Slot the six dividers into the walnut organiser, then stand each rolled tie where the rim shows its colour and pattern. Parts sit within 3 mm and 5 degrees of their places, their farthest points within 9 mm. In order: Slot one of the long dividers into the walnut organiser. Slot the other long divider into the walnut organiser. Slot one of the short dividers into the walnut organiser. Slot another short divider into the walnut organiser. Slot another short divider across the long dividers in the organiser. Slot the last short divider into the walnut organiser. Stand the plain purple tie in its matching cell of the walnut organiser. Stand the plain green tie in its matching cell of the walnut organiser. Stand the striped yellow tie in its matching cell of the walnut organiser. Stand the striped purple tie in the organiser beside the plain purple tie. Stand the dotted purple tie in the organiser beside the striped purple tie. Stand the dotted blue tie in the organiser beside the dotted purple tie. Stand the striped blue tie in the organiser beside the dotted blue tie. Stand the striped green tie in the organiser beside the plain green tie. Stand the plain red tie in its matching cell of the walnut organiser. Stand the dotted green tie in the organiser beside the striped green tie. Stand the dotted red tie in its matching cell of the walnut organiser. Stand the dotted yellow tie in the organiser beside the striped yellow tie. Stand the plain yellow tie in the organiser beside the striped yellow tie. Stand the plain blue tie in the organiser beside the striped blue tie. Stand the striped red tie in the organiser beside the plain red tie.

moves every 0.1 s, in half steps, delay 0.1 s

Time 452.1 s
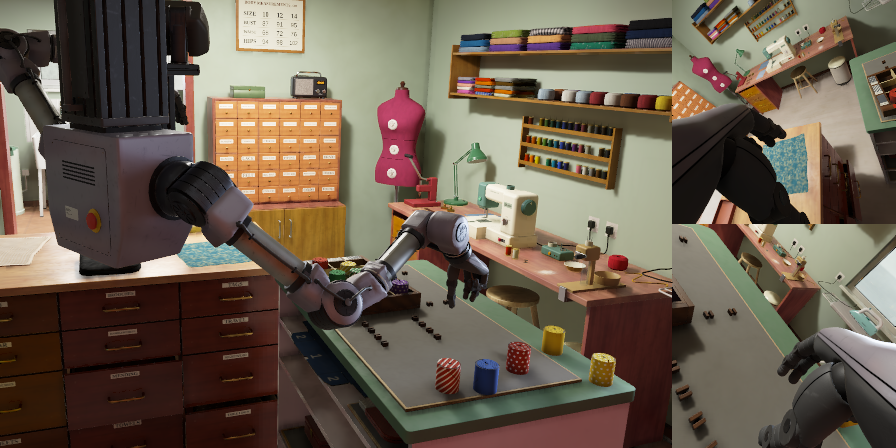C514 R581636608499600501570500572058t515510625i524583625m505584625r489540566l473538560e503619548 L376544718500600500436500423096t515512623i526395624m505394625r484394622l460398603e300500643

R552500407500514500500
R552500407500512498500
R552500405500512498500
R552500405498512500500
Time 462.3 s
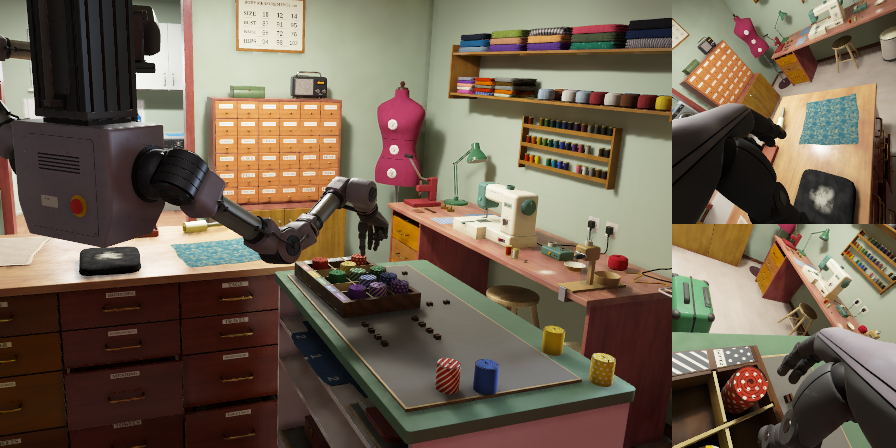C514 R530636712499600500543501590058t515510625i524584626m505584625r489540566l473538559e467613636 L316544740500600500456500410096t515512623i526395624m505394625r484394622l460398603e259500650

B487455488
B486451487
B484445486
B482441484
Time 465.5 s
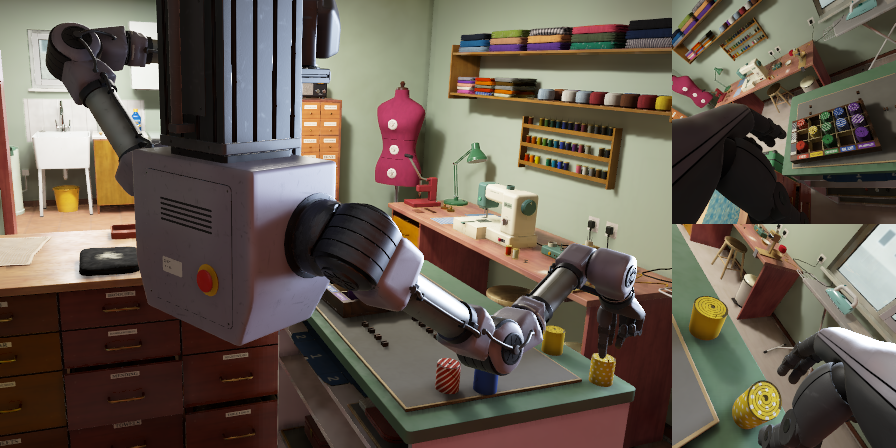C514 R648642558500600500565500576058t515510625i524584626m505584625r489540566l473538559e568614497 L450544637500600500434500425096t515512623i526395624m505394625r484394622l460398603e373500563

R499542506m500495500
R502524500t500504500i500495500m500495500
R500510500t500504500i500495500m500495500
Rt500504500i499494500m500495500
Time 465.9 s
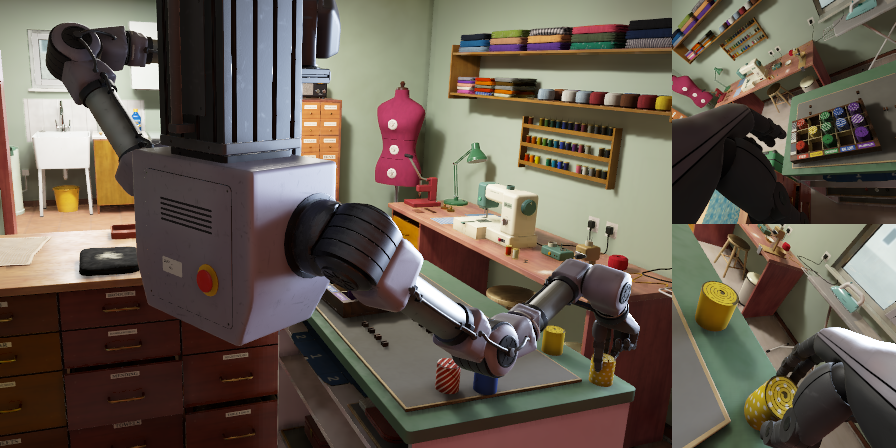C514 R647649560500600500564500577049t515514625i523579626m505578625r489540566l473538559e566615498 L450544636500600500434500425096t515512623i526395624m505394625r484394622l460398603e373500563

Rt500504500i499494500m500495500
Rt500499500i500499500m500495500
Rt500504499i500498499m500499499
R500496500t501510499i500496499m500497499r500500498l500500498
R500476500t501516497i499493498m500496498r500500497
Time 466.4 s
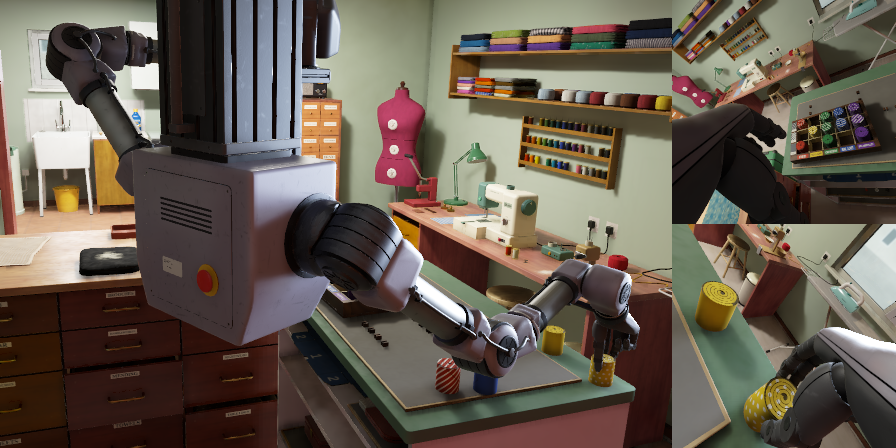C514 R647649560500600500564500577043t515516624i523574625m505573625r489540566l473538559e566615498 L450544636500600500434500425096t515512623i526395624m505394625r484394622l460398603e373500563

R500450502i499492499m500494499l500500497
R495424508t501515498i499491499m500492498r500500497
R483412515t501513498r500500497l500500498
R465424537500498500500l500500498
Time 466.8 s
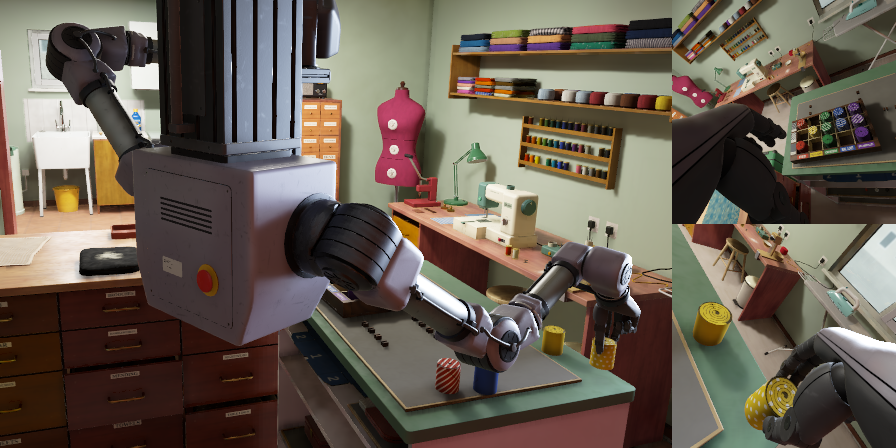C514 R646638561500600500564500577038t515519624i523573625m505572625r489540562l473538556e567613499 L450544636500600500434500425096t515512623i526395624m505394625r484394622l460398603e373500563

R449446556m500494498r500500497l500500498
R434472570
R430488574500496500500r500501497l500501498
R428500574
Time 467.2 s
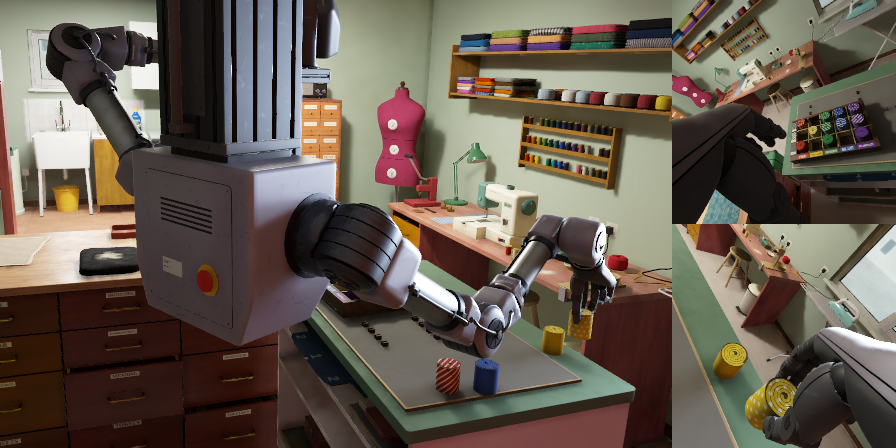C514 R637628571500600500564499577037t515519624i523572625m505571625r489540559l473538554e562611508 L450544636500600500434500425096t515512623i526395624m505394625r484394622l460398603e373500563

R426502576
R426502576498498500500t501513498r500501498l500501498
R432500572
R441498561500498500500
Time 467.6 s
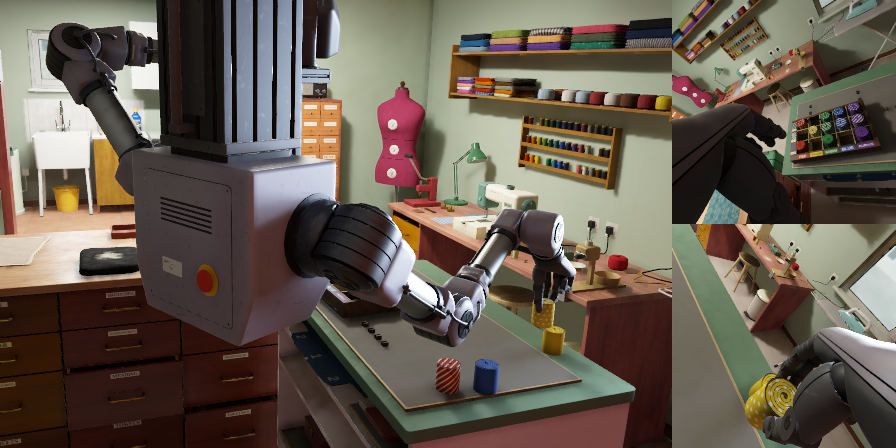C514 R620628588500600500562500579037t515520624i523572625m505571625r488542557l472539552e551611519 L450544636500600500434500425096t515512623i526395624m505394625r484394622l460398603e373500563

R454500548
R476500526
hold
R500500500
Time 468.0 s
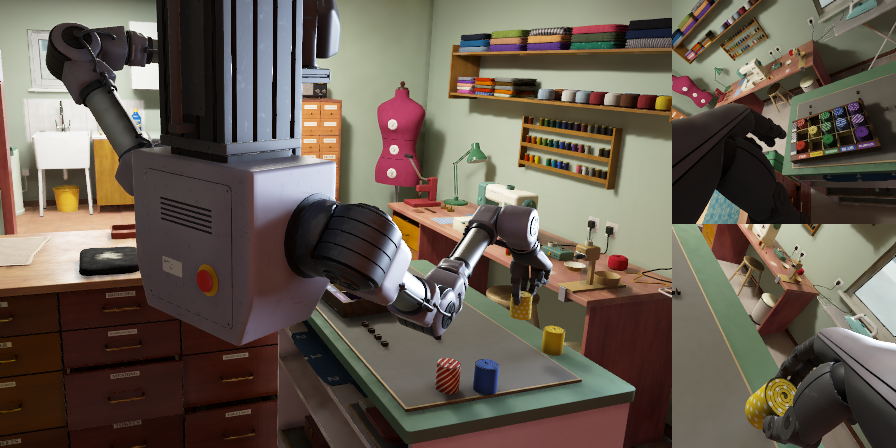C514 R612628597500600500561500579037t515520624i523572625m505571625r488542556l472540551e544609525 L450544637500600500434500425096t515512623i526395624m505394625r484394622l460398603e373500563

hold
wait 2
B501502501
B504509505
B508519510
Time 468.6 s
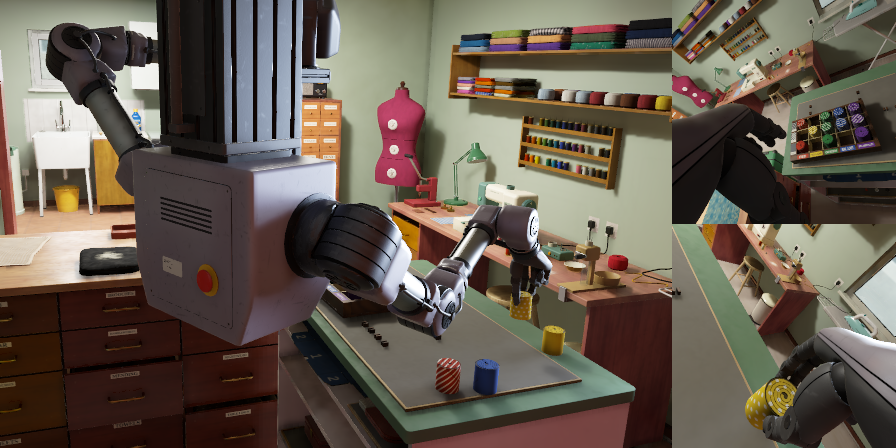C514 R612628597500600500561500579037t515520624i523572625m505571625r488542556l472540551e544609525 L450544636500600500434500425096t515512623i526395624m505394625r484394622l460398603e373500563

B512531515
B516540520
B520548524
B522554528
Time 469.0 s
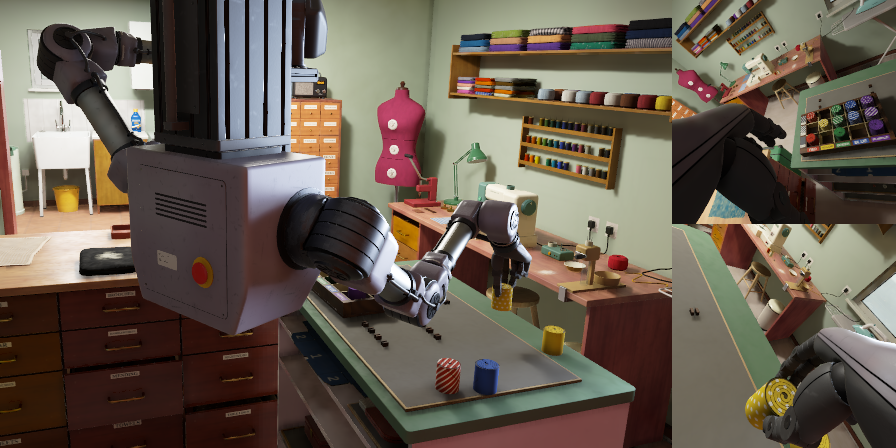C514 R602628613500600500558500581037t515520624i523572625m505571625r488542556l472540551e537609539 L439544647500600500437500422096t515512623i526395624m505394625r484394622l460398603e364500571

B524560530
B525564532
B525564532
B525565533
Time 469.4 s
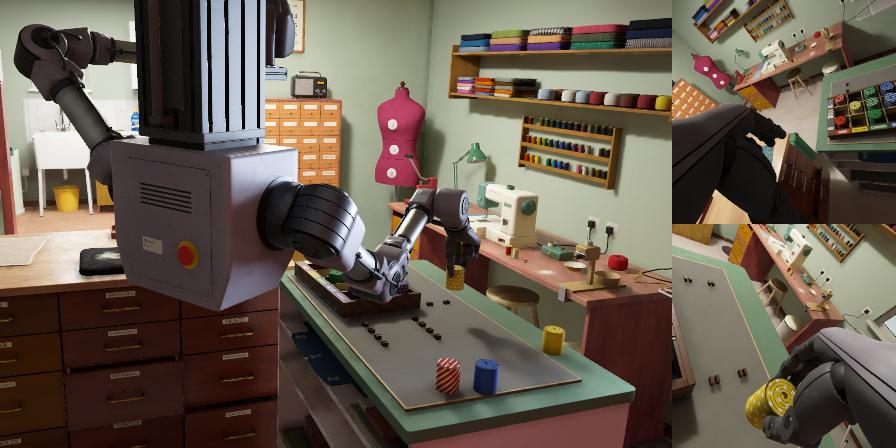C514 R582628644500600500552500586037t515520624i523572625m505571625r488542556l472540551e520609569 L417544665500600500443500418096t515512623i526395624m505394625r484394622l460398603e345500585

B524563532
B522557529
B520550526
B518544522
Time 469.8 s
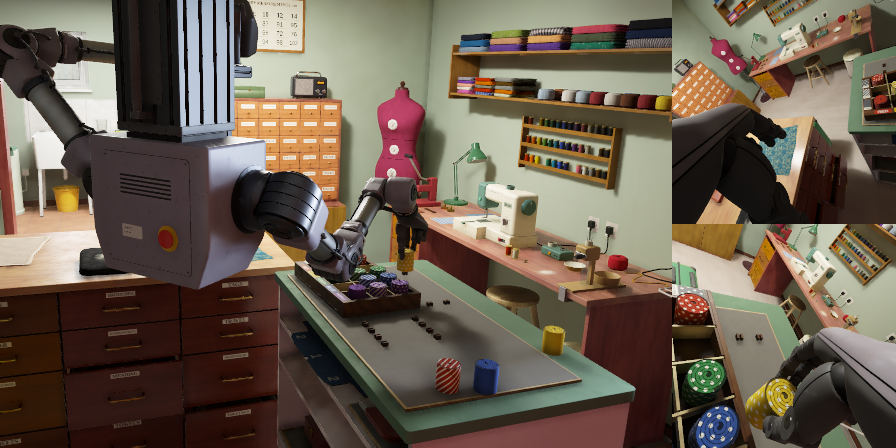C514 R553628680500600500544500590037t515520624i523572625m505571625r488542556l472540551e499609599 L386544685500600500451500413096t515512623i526395624m505394625r484394622l460398603e323500599

B515537518
B511526514
B507516509
hold
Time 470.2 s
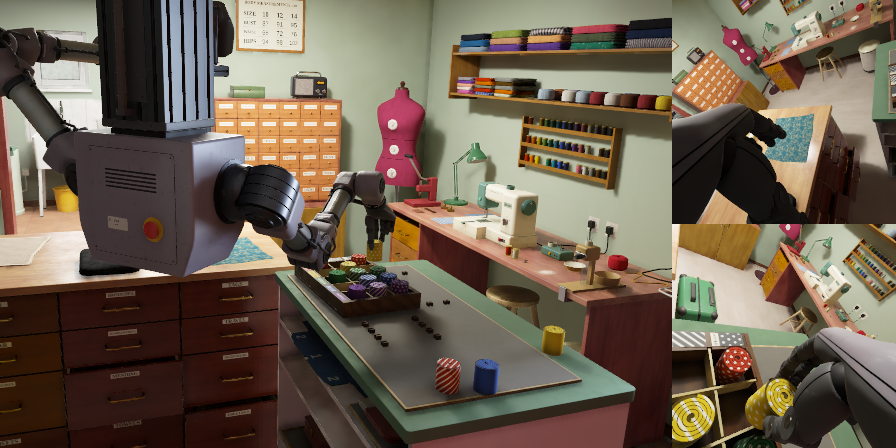C514 R531628704500600500537500593037t515520624i523572625m505571625r488542556l472540551e485609616 L364544698500600500457500410096t515512623i526395624m505394625r484394622l460398603e310500606

hold
hold
hold
hold
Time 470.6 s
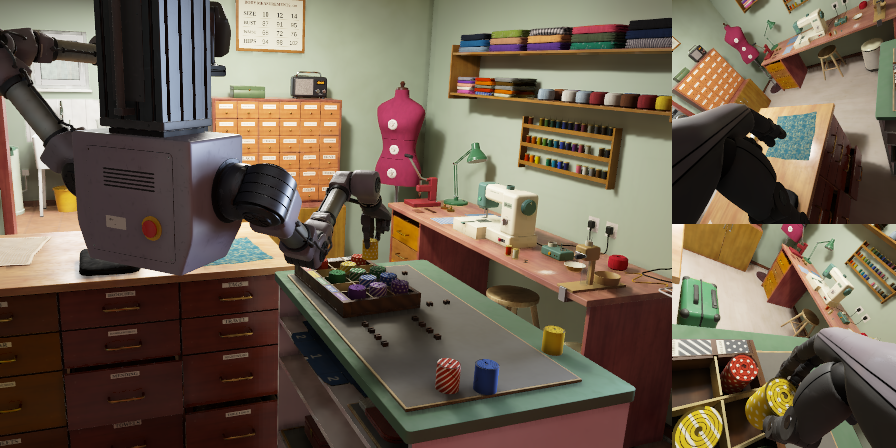C514 R529628705500600500537500593037t515520624i523572625m505571625r488542556l472540551e484609617 L363544699500600500458500409096t515512623i526395624m505394625r484394622l460398603e309500607

R500504500
R496520500500500502500
R494542501502500504500
R494564501
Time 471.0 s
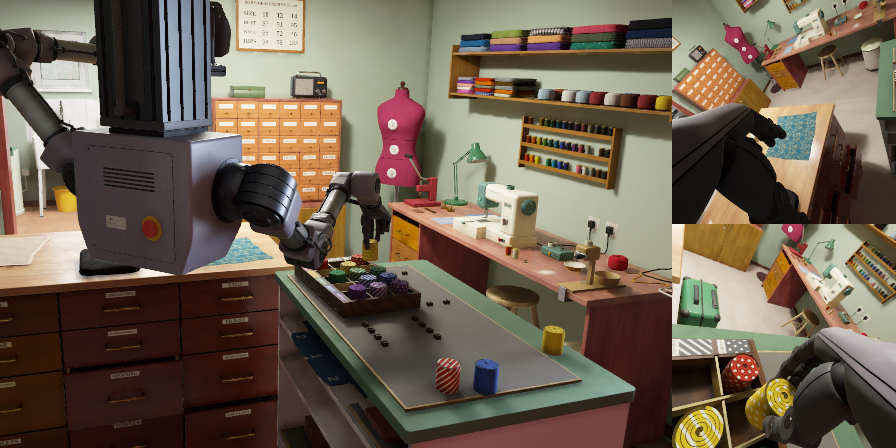C514 R529629705500600500537500593037t515520624i523572625m505571625r488542556l472540551e484609617 L363544699500600500458500409096t515512623i526395624m505394625r484394622l460398603e309500607

R498574500
R498558500
R500538500t500510498i500495499m500497499r500501500l500501500
R500518502t500503500i500498500m500499500l500501500
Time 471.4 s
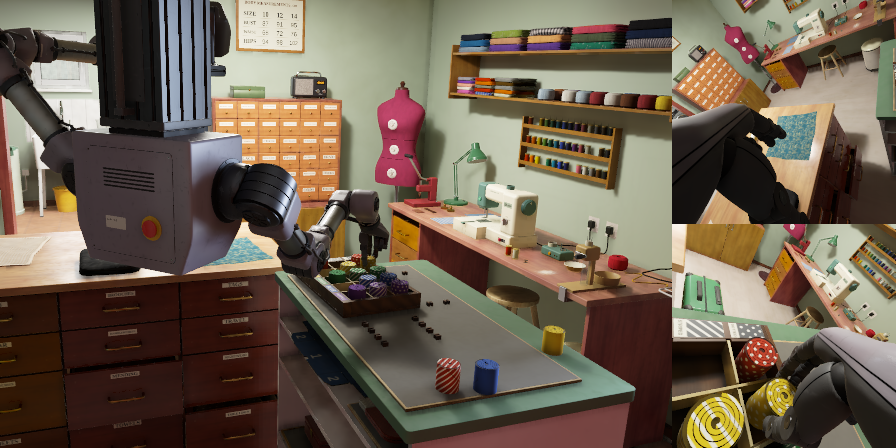C514 R528642706499600501537500593037t515520624i523572625m505571625r488542556l472540551e483614614 L363544699500600500458500409096t515512623i526395624m505394625r484394622l460398603e309500607

Rt500499500i500501500m500501500r500499500l500499500
Rr500499500l500499500
R500498498t501500500i500501500m500501500
R500496500t501500500i500501500m500501500
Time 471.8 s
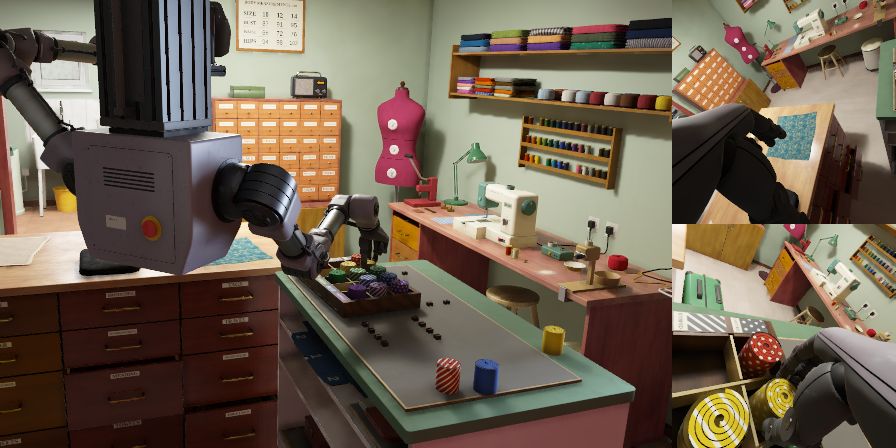C514 R528645706499600501537500593041t515517624i523573626m505573625r488542556l472539551e483614614 L363544699500600500458500409096t515512623i526395624m505394625r484394622l460398603e309500607

R500496500t500498500i500503500m500503500
Rt500494500i501508500m500507500r500499503l500499502
Rt500491500i501510500m500509500r500499505l500499504
Rt500494500i501507500r500499505l500499505
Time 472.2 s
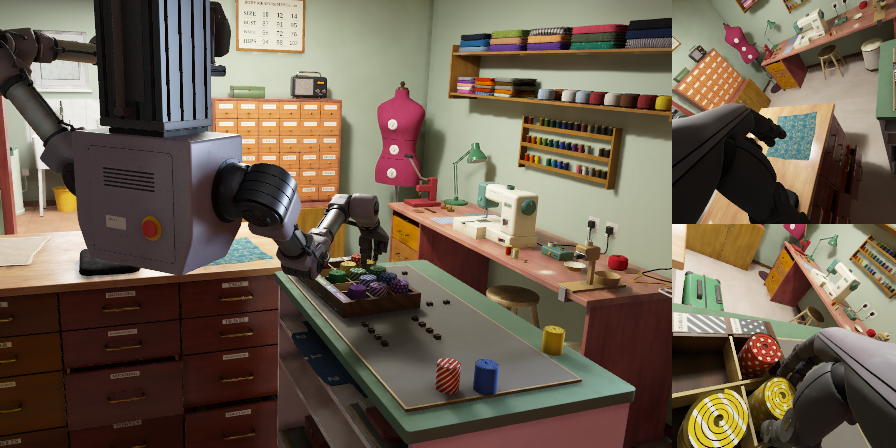C514 R528645706499600501537500593050t515514625i523579626m505578625r488541557l473539552e483614614 L363544699500600500458500409096t515512623i526395624m505394625r484394622l460398603e309500607

Rt500498500r500499506l500499505
R500496500r500500505l500499504
R502474498r500500504l500500503
R509454491500504500500
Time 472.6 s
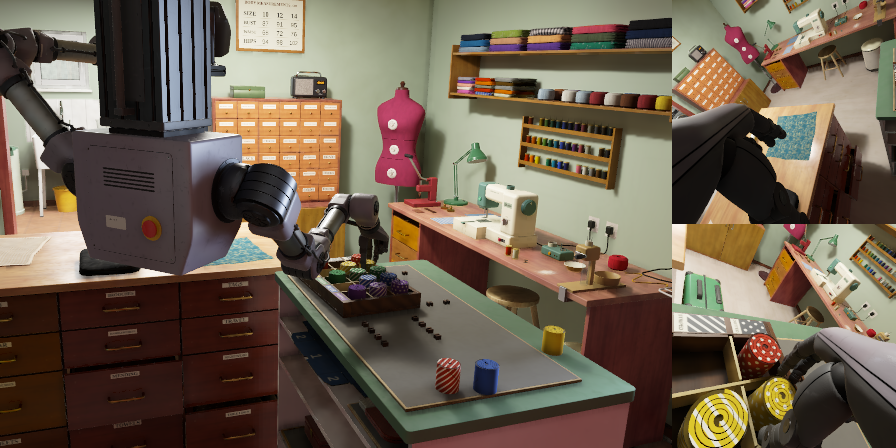C514 R528644706499600501537500593059t515510625i524584626m505583625r489540564l473537558e483614614 L363544699500600500458500409096t515512623i526395624m505394625r484394622l460398603e309500607

R533454467500512500500r500500501l500500501
R557470441498520500500
R572488424498524500500
R576496421498524500500
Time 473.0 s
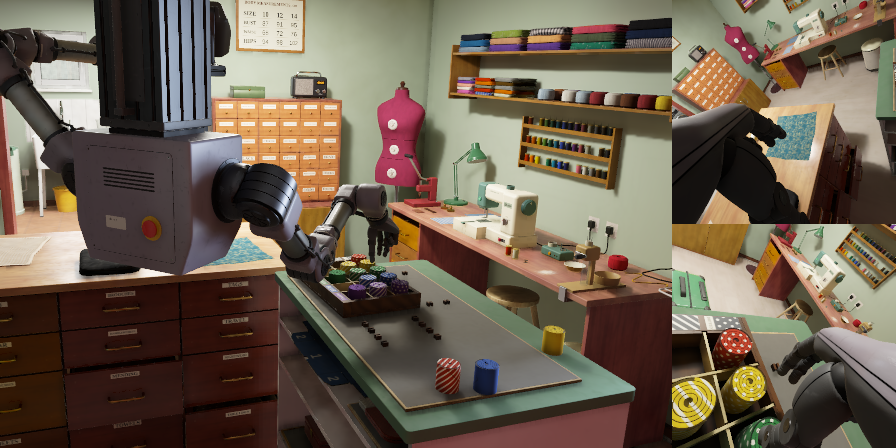C514 R534636699499600501544500590059t515510625i524584626m505583625r489540566l473538559e486615612 L363544699500600500458500409096t515512623i526395624m505394625r484394622l460398603e308500607

R576500419500526500500
R574500424500526500500
R576502421498528500500
R578500421498528500500
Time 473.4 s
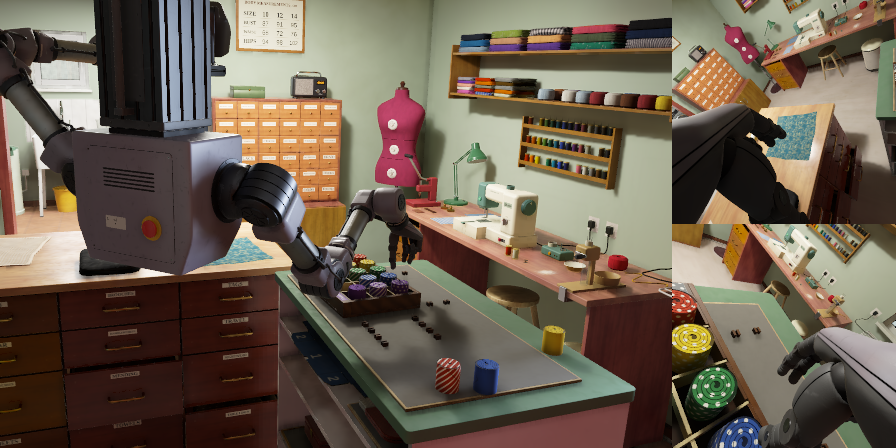C514 R552636681499600501562500579059t515510625i524584626m505583625r489540566l473537560e494622603 L363544699500600500458500409096t515512623i526395624m505394625r484394622l460398603e308500607

R576500421498528500500
R574502422498528500500
R576500421500530500500
R576500421500530500500
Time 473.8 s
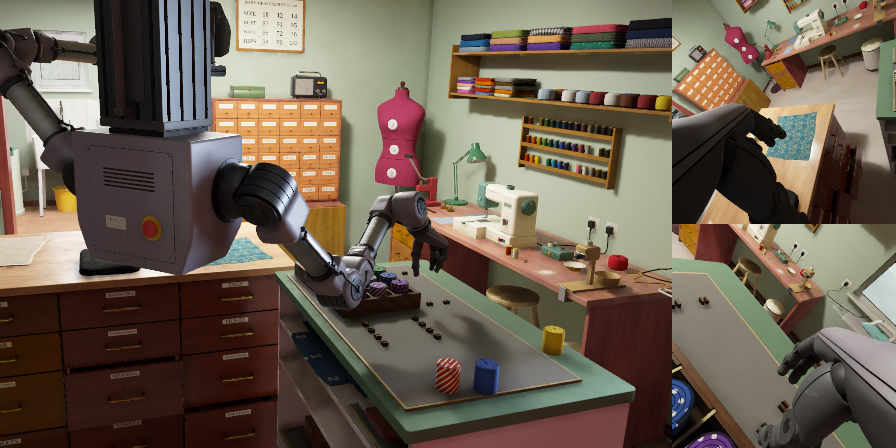C514 R566636666499600501575500566059t515510625i524584626m505583625r489540566l473537560e505625593 L363544699500600500458500409096t515512623i526395624m505394625r484394622l460398603e308500607

R574498424500530498500
R574500424498530500500
R576500421498532500500
R576500421498530500500
